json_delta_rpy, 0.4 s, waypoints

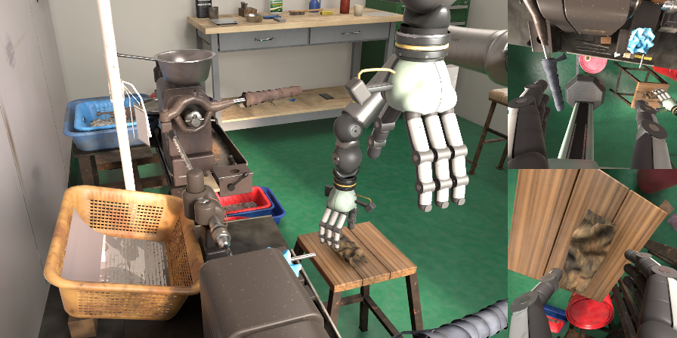R 270 -582 618, 1 0 -100, 86 51 1, 95, tips 0 -56 145, 23 56 147, 0 56 147, -23 56 147. L 481 -64 1081, 0 0 -100, 0 -100 0, 126, tips 0 76 145, 23 -74 147, 0 -74 147, -23 -74 147. Camera 832 394 1342, -27 -86 -43, -95 31 -2

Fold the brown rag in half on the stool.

{"right": {"position": {"x": -14.9, "y": -1.5, "z": 5.4}, "rotation": {"roll": -0.3, "pitch": -0.1, "yaw": 25.4}, "grip": 0.98, "thumb": {"thumb_x": 0.0, "thumb_y": -16.0, "thumb_z": -0.4}, "index": {"index_x": 0.0, "index_y": 13.8, "index_z": -1.0}, "middle": {"middle_x": 0.0, "middle_y": 13.8, "middle_z": -1.0}, "ring": {"ring_x": 0.0, "ring_y": 13.8, "ring_z": -1.0}}, "left": {"position": {"x": -0.1, "y": 0.0, "z": 0.0}}}
